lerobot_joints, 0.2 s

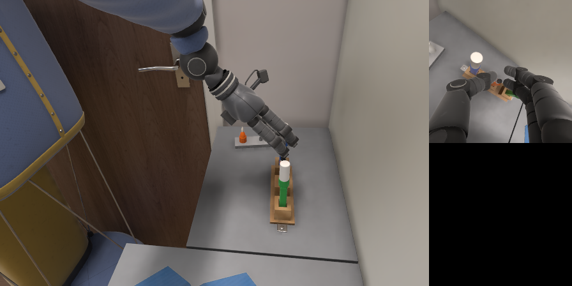R joints 116 10 -116 117 -65 -26 -115, 763 100 150, 63 10 -77, 53 -78 34, 12, tips 0 -18 176, 15 16 178, -15 17 179. Torso joints 610. Camera 821 -469 590, -29 74 -60, 95 30 -9
{"j1.pos": 116.0, "j2.pos": 10.1, "j3.pos": -115.9, "j4.pos": 117.4, "j5.pos": -64.6, "j6.pos": -26.2, "j7.pos": -115.4, "grip.pos": 8, "thumb_x.pos": 0.0, "thumb_y.pos": -18.1, "thumb_z.pos": 176.3, "index_x.pos": 15.2, "index_y.pos": 16.4, "index_z.pos": 177.6, "middle_x.pos": -15.2, "middle_y.pos": 17.0, "middle_z.pos": 178.6, "t1.pos": 609.9}

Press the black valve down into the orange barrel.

{"j1.pos": 115.9, "j2.pos": 10.1, "j3.pos": -116.0, "j4.pos": 117.4, "j5.pos": -64.5, "j6.pos": -26.3, "j7.pos": -115.4, "grip.pos": 8, "thumb_x.pos": 0.0, "thumb_y.pos": -17.7, "thumb_z.pos": 176.4, "index_x.pos": 15.2, "index_y.pos": 16.0, "index_z.pos": 177.4, "middle_x.pos": -15.2, "middle_y.pos": 16.8, "middle_z.pos": 178.6, "t1.pos": 609.9}
